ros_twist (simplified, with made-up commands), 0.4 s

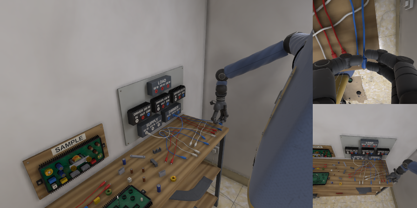R 544 -663 39, -5 8 -100, -29 -95 -7, 4, tips 0 -16 158, 15 8 160, -15 13 160. Base. Camera 113 538 750, 60 -70 -40, -77 -63 -6

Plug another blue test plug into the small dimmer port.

twist: {linear: {x: 0.067, y: 0.090, z: 0.107}, angular: {x: -0.01, y: 0.03, z: -1.16}}
gripper: {position: 0.000}
thumb: {thumb_x: 0.000, thumb_y: 0.006, thumb_z: -0.004}
index: {index_x: 0.000, index_y: -0.007, index_z: -0.003}
middle: {middle_x: 0.000, middle_y: -0.006, middle_z: -0.003}
cmd_vel: {linear: {x: 0.000, y: 0.000}, angular: {z: 0.000}}
